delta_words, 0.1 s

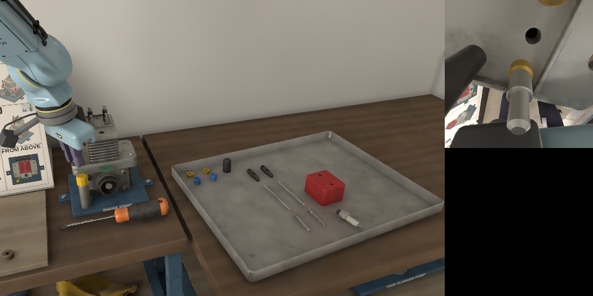R -280 404 692, 9 99 12, 78 0 -62, 17. Base. Camera 507, 1 48 88, 100 -3 0

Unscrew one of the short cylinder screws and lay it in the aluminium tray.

R right 1 near 1 tipaway 0 close 17 B500500500
